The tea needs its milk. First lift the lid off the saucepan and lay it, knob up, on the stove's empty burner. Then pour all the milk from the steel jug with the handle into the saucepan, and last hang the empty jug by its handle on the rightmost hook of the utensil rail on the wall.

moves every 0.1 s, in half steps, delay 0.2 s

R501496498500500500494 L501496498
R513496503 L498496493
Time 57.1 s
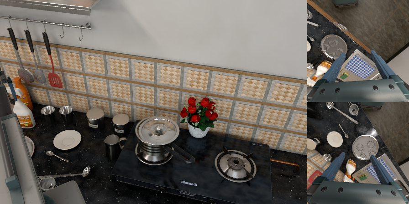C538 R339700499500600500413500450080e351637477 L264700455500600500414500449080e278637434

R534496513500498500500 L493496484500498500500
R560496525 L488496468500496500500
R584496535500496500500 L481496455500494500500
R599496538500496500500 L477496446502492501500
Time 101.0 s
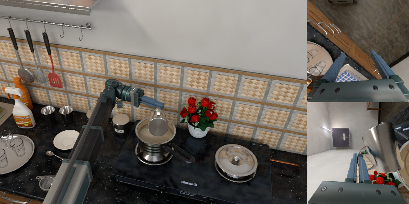C538 R511693487590505458500599514005e451689488 L257752438499600500418500442080e272689418

R476502503532482490500
R471504512531480495500
R463508528528476498500
R456508539526472501500
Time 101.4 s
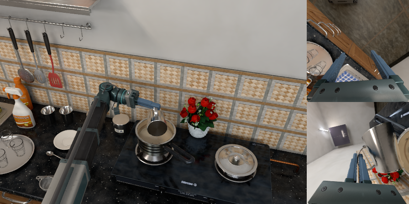C538 R507694488595508471504593536005e444689481 L257752438499600500418500442080e272689418

R445510553520468504500
R434512562516464506500
R425512573509462508500
R419512576503464508500
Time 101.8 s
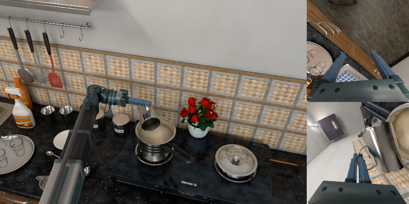C538 R495697499599513494492586550005e433689477 L257752438499600500418500442080e272689418

R415512578501464508500
R412512578501462508500
R409512575501462508500
R409512572501464508500
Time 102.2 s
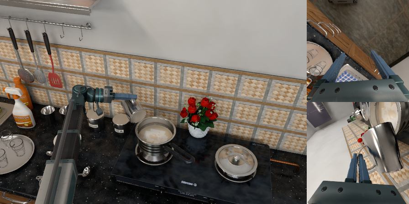C538 R477701516596518521474584547005e419689477 L257752438499600500418500442080e272689418

R408512574502464510500
R405510574505464510500
R405508571507464511500
R407508568508464512500
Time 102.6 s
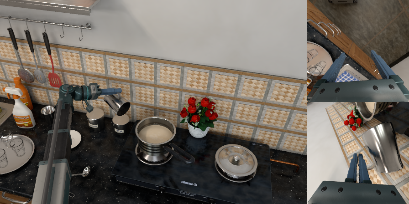C538 R458704532586523546457581539005e408689478 L257752438499600500418500442080e272689418

R407508565508464515500
R407506563510464516500
R407502560510466516500
R414498555510468516500
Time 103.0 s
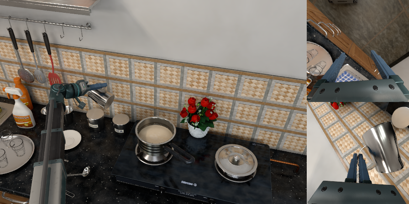C538 R437707547568528568440574531005e400689480 L257752438499600500418500442080e272689418

R428496547510474513500
R448494530508480512500
R471494515
hold
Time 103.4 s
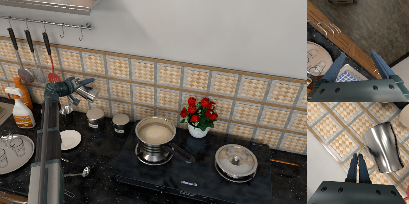C538 R422707557551528581428565523005e396689481 L257752438500600500418500442080e272689418

hold
hold
hold
hold
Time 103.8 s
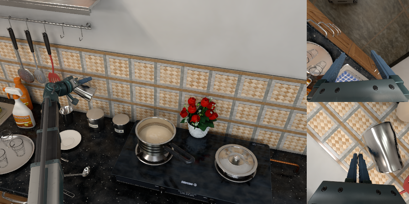C538 R421707558550528582427565522005e396689482 L257752438500600500418500442080e272689418

R500490497 L501492498
R500482497e500486500 L501482498e499486502
R500470497e500476500 L501472498e499476502
R500460497e502466501 L500460497e497466500
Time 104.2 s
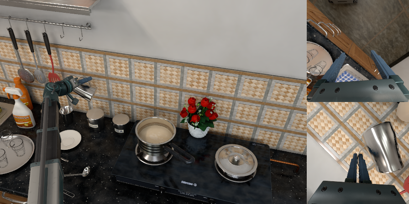C538 R421706558550528582427565522005e395688482 L257751438500600500418500442080e272688418

R500448497502498501500e501458498 L500450497e497458500
R500440497e501454498 L500440497e497454500
R503436497e498454499 L501436498e499454502
R501438498e497454500 L501436498e499454502
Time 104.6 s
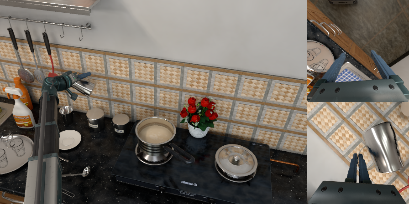C538 R421697558549528583427564522005e396679481 L257742438500600500418500442080e272679418

R500444497e497454503 L501438498e499454502
R500444497e496456502 L500436497e497456500
R500444497e497456503 L500436497e497456500
R500444497e497454503 L500438497e497454500
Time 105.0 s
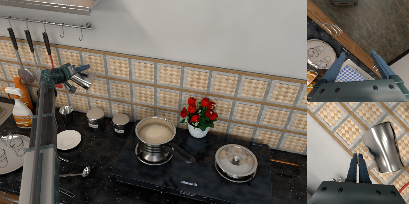C538 R421686558549526583427564523005e396669481 L257732439500600500418500442080e272669418

R501446496e497454503 L501438498e499454502
R501444496e499456502 L501438498e499456502
R501446498e497456503 L500438497e499456502
R501446498e497456503 L500438497e497456500
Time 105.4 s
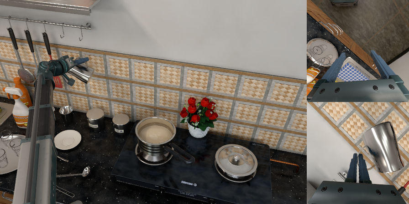C538 R421676558549526583427564523005e396659481 L257722439500600500418500442080e272659418

R501446498e497454503 L500438497e497454500
R501444496e499454502 L501438498e499454502
R501444496e496454502 L503438497e499454502
R500444497e497454503 L501438496e499454502
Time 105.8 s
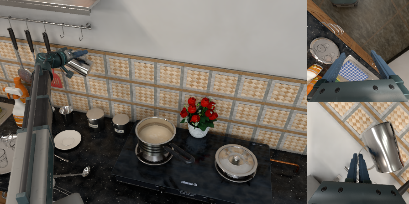C538 R421666558549527583427564523005e396649481 L257712439500600500418500442080e272649418

R500450497e497456503 L500444497e497456500
R500460497e499456504 L500454497e497456503
R500472497e499472504 L501468498e497472503
Re499488504 L501484498
